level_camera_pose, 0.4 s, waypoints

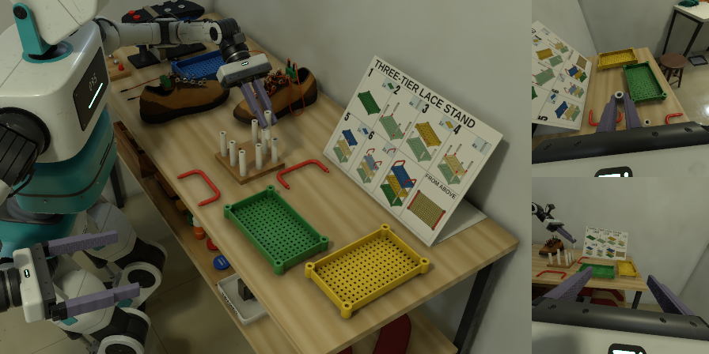R -261 755 670, 88 16 44, 45 -1 -89, 128. L -2 801 1169, 42 60 -68, -85 0 -52, 16. Camera 979, -1 64 77, 100 1 0
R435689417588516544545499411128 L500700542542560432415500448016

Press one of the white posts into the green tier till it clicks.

L504699534543560432415501447000
